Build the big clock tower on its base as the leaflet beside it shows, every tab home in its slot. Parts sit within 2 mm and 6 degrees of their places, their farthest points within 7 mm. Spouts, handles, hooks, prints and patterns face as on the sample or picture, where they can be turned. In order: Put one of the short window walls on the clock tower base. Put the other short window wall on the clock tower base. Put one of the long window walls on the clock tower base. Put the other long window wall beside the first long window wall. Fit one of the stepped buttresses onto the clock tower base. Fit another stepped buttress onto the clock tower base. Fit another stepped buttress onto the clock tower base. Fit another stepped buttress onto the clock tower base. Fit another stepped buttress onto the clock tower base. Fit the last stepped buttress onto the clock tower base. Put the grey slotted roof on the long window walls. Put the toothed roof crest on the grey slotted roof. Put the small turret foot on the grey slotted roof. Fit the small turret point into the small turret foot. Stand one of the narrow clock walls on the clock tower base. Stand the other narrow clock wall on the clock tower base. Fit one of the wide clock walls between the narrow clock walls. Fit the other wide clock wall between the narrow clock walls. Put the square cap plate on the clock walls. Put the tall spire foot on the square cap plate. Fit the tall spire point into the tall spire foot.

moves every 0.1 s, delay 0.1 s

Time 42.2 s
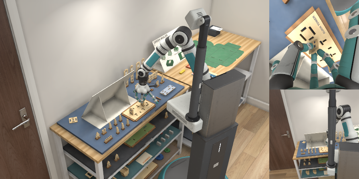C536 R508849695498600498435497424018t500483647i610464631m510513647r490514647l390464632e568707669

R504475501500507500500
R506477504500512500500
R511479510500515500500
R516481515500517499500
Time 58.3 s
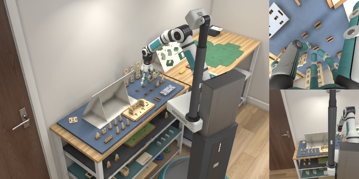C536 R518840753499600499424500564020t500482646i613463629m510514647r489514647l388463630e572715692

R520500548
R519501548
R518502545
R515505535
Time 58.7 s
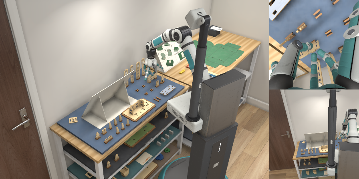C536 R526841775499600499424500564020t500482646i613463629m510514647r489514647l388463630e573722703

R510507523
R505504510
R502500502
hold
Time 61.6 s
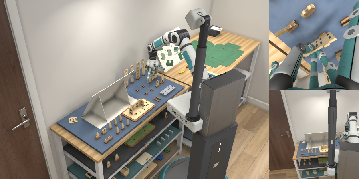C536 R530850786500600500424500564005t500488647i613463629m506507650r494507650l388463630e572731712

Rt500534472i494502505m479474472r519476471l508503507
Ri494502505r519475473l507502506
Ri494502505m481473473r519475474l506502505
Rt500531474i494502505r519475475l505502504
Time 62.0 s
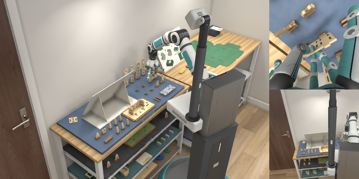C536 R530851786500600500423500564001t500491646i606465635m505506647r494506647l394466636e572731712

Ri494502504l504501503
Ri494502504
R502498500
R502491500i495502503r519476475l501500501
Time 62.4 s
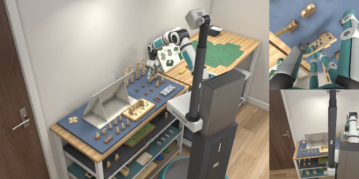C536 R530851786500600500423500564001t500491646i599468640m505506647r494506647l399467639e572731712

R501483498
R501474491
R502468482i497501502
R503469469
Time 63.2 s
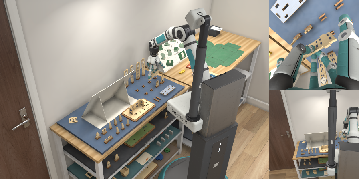C536 R532833768500600501424500565001t500491646i592470644m505506647r494507647l400467640e578714696

R501492449
R499493449i498501501
R498494448500500501500
R495496449
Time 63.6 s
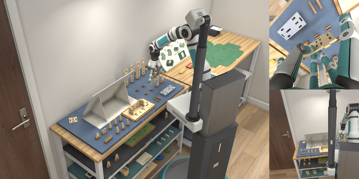C536 R531829745500600501424500565001t500491646i593470644m505506647r494506647l400467640e583705681

R493497449
R490497450
R488498450i499500500r519477477
R484499451
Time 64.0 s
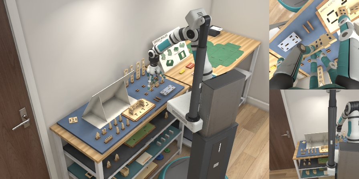C536 R528828722500600502424499565001t500491646i591471645m505506647r494506647l400467640e587701668

R481500453
R478502455i499500500m480472471
R475505456
R473508458
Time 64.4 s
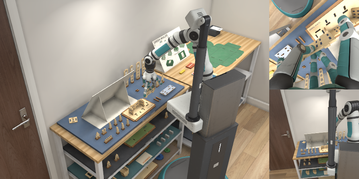C536 R519828701500600502424499565001t500491646i590471645m505506647r494507647l400467640e587699662

R472513461
R473521465
R476527471
R485528482
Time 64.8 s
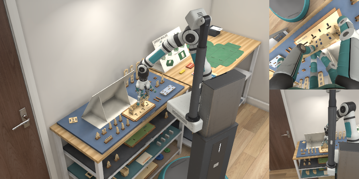C536 R507835683500600502424499565001t500491646i589471645m505506647r494507647l400467640e578702660

R494524493
R499513498t499531474m480471471r519478478
R501503500
hold
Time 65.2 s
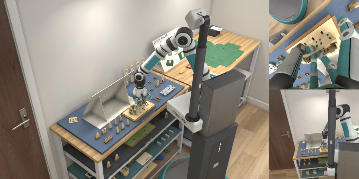C536 R503845678500600501424499565001t500491646i589471645m505506647r494507647l400467640e569706661

hold
hold
R497505503500500502500t499532473m480471470
R494509505500499504500
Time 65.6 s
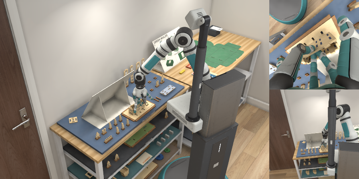C536 R503845678499600501424499565001t500491646i589471645m505506647r494507647l400467640e569706661

R496506503
Rt499531474r518478479
Rt499531474
Rt499531473
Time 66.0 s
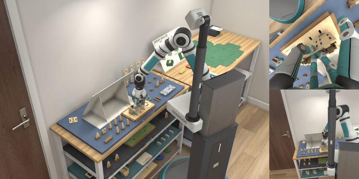C536 R501848679496600501423497564001t500491646i589471645m505506647r494507647l400467640e567707662

Rt499532473
Rt499531474
Rt499531474m480470469
Rt499531474
Rt499531474r519479479
Rt499531474
Rt499531474
R502499500501500501500t499531474
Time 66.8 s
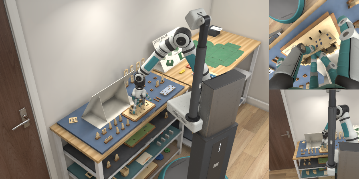C536 R501848679496600501423496564001t500492645i589471645m504507648r494507647l400467640e567707662

R502499500502500502500t498531474
Rt498531474
Rt498531474
R501499499500500501500t498531474
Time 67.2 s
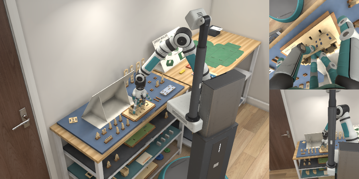C536 R501848679494600503423494564001t500492645i589471645m504507648r494507647l400467640e568706661

Rt498531474
R501499500t498531474r518479480
Rt498531474m480470468
Rt498531474
Rt498531474
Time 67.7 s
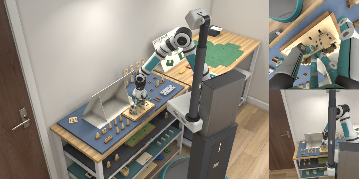C536 R501848679494600503423494564001t500492645i589471645m504507647r494507647l400467640e568706661

Rt498531474
Rt498531474
Rt498531474
Rt498531474
R502499500t498531474
R502499501t498531474r518480480
Rt498531474
Rt498531474
Rt498531474m479469467
Rt498531474
R501502499t498531474
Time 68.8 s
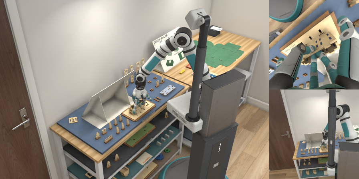C536 R501848679494600503423494564001t500492645i589471645m504507647r494507647l400467640e568706661

R501506499501500500500t498531474
R502506500t498531474r518480481
Rt498531474
Rt498531474
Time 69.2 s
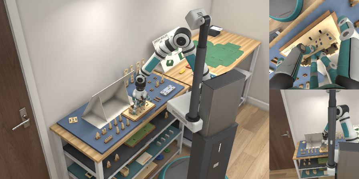C536 R501849679494600503423493564001t500492645i589471645m504507647r494507647l400467640e567707662

Rt498531474
Rt498531475
Rt498531475
Rt498531474
R501504500t498530474m479468466
R501509500499500499500t497530474
R501511500t497530474
Rt497530475m480469467
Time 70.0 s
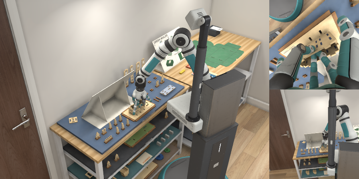C536 R501851679494600503423493564001t500492645i589471645m504507647r494507648l400467640e565707662

Rm481473474r520474474
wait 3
R502502500
R501501500t500524482m485478481r515480482
R501501500t500509495m494492495r506493495
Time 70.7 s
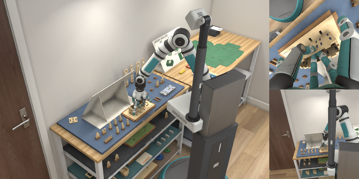C536 R501851679494600503423494564001t500492645i589471645m504507648r494507647l400467640e565708662

Rt500499500m500501500r500501500
hold
Rm500500499r500500499
Rt500500499m500500499r500500499
Rt500498499m501501499r499501499
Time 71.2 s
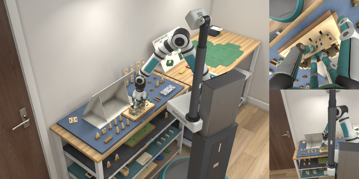C536 R501852679495600503423494564007t500490646i589471645m506509648r492509648l400467640e565708662

Rt500496499m502502499r499502499
hold
Rt500498501i507498497m502502500r499503500l496499497
Ri515495491m502502500r499502500l493498495
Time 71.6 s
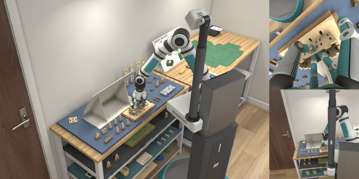C536 R501852679495600503423494564011t500486645i589471645m507511647r491511647l400467640e565708662

Ri516495491r500501500l490497492
Rt500500501i514495490l493498494
Ri510497492l494498495
Rt500499501i507498494l496499496
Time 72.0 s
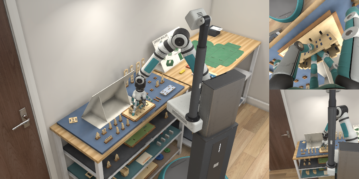C536 R501852679495600503423494564014t500486646i606466635m509512647r491512647l392465634e565708662

R502499499l497499497
R503499498l498499498
R503499498
R503499498
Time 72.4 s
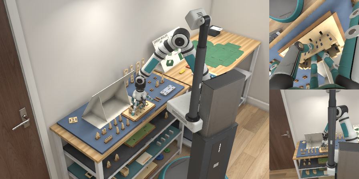C536 R501852679495600503423494564015t500485647i613464629m509513647r491512647l388464630e565708662

Rm500499500
hold
Rr501499499
R501499501m500499499
R500499502
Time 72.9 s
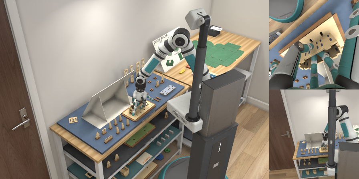C536 R502852678494600503423494564015t500485647i613464629m509513647r491513647l387463629e565708662

hold
hold
hold
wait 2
R501493500t500497499m502503500r498503500
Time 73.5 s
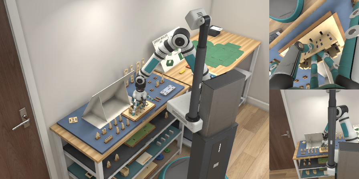C536 R501852679495600503423494564014t500485647i613464629m509512646r491512646l387463629e565708662

R501486500t500497499
R501479499t500498500
R500475498500500499500
R495475489500500498500
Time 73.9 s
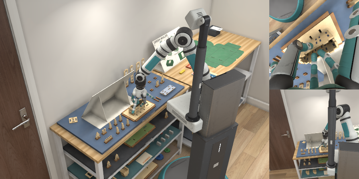C536 R501845679495600503423494564020t500482646i613464629m511514646r490514646l387463629e569706661

R488479478501501497500
R482486468502501497500
R478494460502500496500
R476500457502500496500
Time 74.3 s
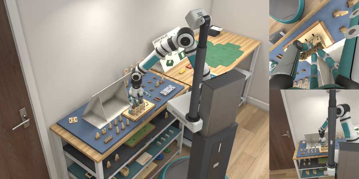C536 R495837668499600505424496564020t500482647i613464629m511515646r489515646l387463629e571704657

R476503458502500496500
R477507459502500496500
R479511463502500497500
R486516474501500498500
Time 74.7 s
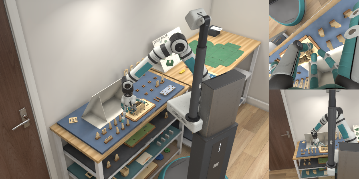C536 R484840649506599509423499564020t500482647i613464629m511515646r489515646l387463629e560710649

R493517486500500499500
R498510495
hold
hold
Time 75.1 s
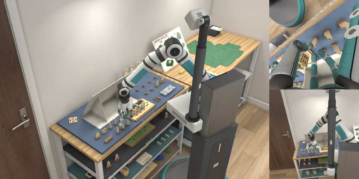C536 R481845643508599510423500564020t500482647i613464629m511515646r489515646l387463629e552715646

R501499501500500500500
hold
hold
hold
R501506500
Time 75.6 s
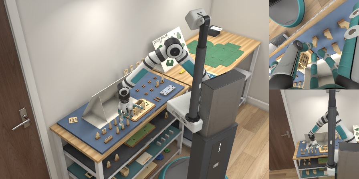C536 R481845644508599510423500564020t500482647i613464629m511515646r489515646l387463629e552715646

R501513500
R501515500
R501513500
R502508500
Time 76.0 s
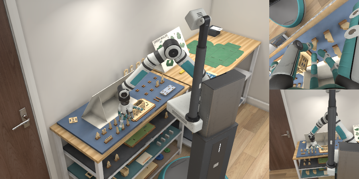C536 R481850644508599510423500564020t500482647i613464629m511515646r489515646l387463629e550717645

R501501500
hold
Rt500502500m499499500r501499500
Rt500505500m497497500r502496500
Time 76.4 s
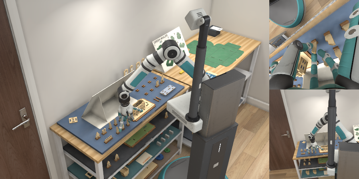C536 R481852644508599510423500564020t500482647i613464629m511515646r489515646l387463629e549718645

Rt500505500
Rt500505500m497496500r503496500
Rt500505500m497496500r503496500
Rt500505500m497496500r503496500
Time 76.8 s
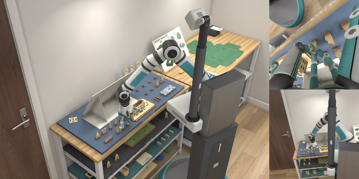C536 R481852644508599510423500564012t500488647i613464629m508512646r491511647l387463629e549718645

Rt500505500m497496500r503496500
Rt500503498m498498498r502498498
Rt500508494i498501502m495493495r505494495l503501503
Rt500513491i495502505m493490492r508490492l506502505
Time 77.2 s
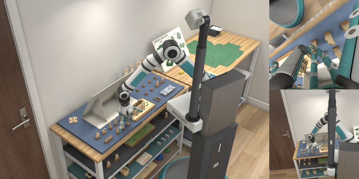C536 R481852644508599510423500564006t500491648i613464629m507510648r493509648l387463629e549718645

Rt500515490i494502505m492489491r509489491l506502505
Rt500514491i494502505m492489492l506502505
Ri494502505l506502505
Ri494502505l506502505
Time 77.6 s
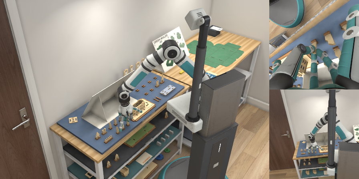C536 R481852644508599510423500564004t500492646i607466635m506509646r494508646l394465635e549718645

Ri494502505l506502504
R501498500i496501503l505502504
R501492500
R501484500500499500500l503501502
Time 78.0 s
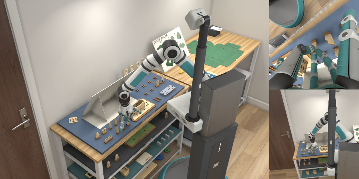C536 R481852644508599510423500564004t500492646i601468640m506509646r494508646l400467640e549718645

R502476501499494499500l499500500
R504471502498488499500
R507467503497485499500
R511465505496483498500l500500499
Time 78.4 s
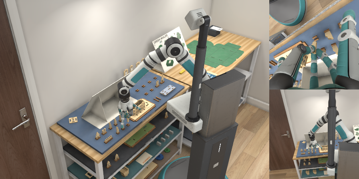C536 R482843644508599509418501557004t500492646i600468640m506509646r494508646l402468641e554714646

R516467508496482498500l502501501
R519470511497482499500l504501502
R523474515497482499500l506502503
R525479519497482498500
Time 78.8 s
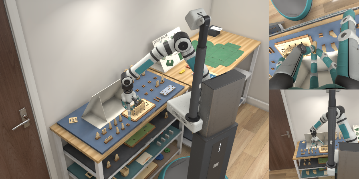C536 R488828647508600505406505533004t500492646i600468640m506509646r494508646l403469641e566706649

R524485524497483498500l505501502
R521489528496482499500l504501502
R515493533496482499500
R510496536497482499500
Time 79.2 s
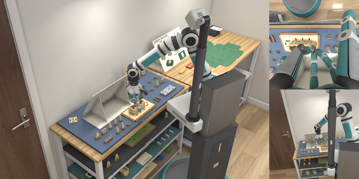C536 R498821658508600502400508505004t500492646i600468640m506509646r494508646l409470644e577702653

R505499537497482500500
R501501537497482500500
R498503537497482500500
R496506536497482500500
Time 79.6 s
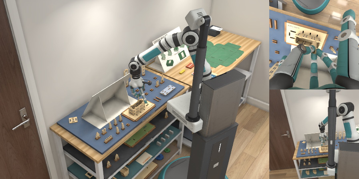C536 R500821674509600499403508477004t500492646i600468640m506509646r494508646l411471645e578702657

R495511535497482500500
R494514533497482501500
R494519530497482501500
R495524526497483501500
